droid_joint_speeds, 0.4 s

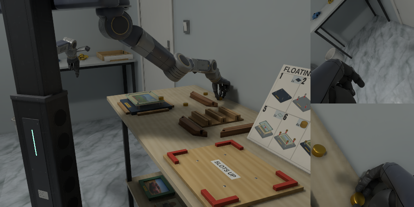R joints 39 56 -53 34 37 -34 8, 691 -453 18, 13 -4 -99, 95 -30 14, 19, tips 15 31 123, 24 66 125, 6 65 125, -9 41 57, -21 40 52. L joints 42 62 -51 48 25 -63 31, 664 467 113, 0 0 -100, -83 -56 0, 25, tips 15 -19 125, 15 -75 126, 6 -43 74, -10 -40 66, -22 -39 60. Torso joints 633. Base. Camera -875 -806 463, 87 41 -28, 41 -91 -5

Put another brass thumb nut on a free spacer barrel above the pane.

[0.18, -0.10, -0.04, 0.63, -0.15, -0.38, 0.11, 0.95, 0.002, 0.005, -0.001, 0.000, 0.000, 0.000, 0.000, -0.004, -0.001, -0.002, 0.003, -0.003, -0.001, 0.002, -0.001, 0.00, 0.00, 0.00, 0.00, 0.00, 0.00, 0.00, 0.74, 0.000, 0.000, 0.000, 0.000, 0.000, 0.000, 0.000, 0.000, 0.000, 0.000, 0.000, 0.000, 0.000, 0.000, 0.000, 0.000, 0.000, 0.000, 0.000]
